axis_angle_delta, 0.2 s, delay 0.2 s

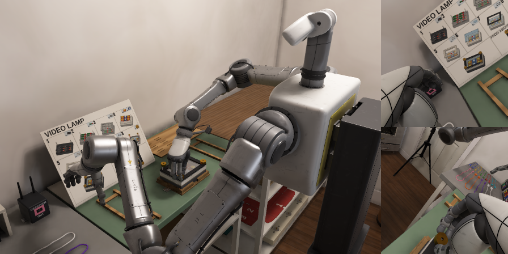R 463 90 77, -1 2 -100, -25 97 2, 17, tips 16 34 134, 26 68 135, 7 67 134, -11 47 60. L 541 439 162, 0 -1 -100, -100 0 0, 104, tips 7 24 126, 25 -126 126, 7 -126 127, -11 -127 123. Base. Camera -246 914 830, 56 -70 -45, -78 -63 1

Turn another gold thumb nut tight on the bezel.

right position: 0.1 0.0 1.0; rotation: 0.00 -0.01 1.00 37.2; gripper: 1.9; thumb: 0.0 -0.1 0.0; index: 0.0 0.1 0.0; middle: 0.0 0.1 0.0; ring: 0.0 0.0 0.0
left position: 0.0 0.0 0.0; thumb: 0.0 -0.1 0.0; middle: 0.0 0.1 0.0; ring: 0.0 0.0 0.0
base: 0.0 0.0 0.0
